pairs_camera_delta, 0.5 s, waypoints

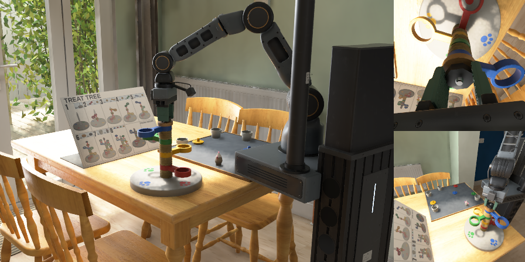R -108 -51 1543, 0 97 25, -29 24 -93, 35. Base. Camera 592, 0 -97 -25

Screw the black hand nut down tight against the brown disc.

position x=-1 y=+0 z=+0 rotation rx=+0.3 ry=+57.3 rz=+15.8 grip=-10 | base forward=+0 left=+0 turn_left=+0.0
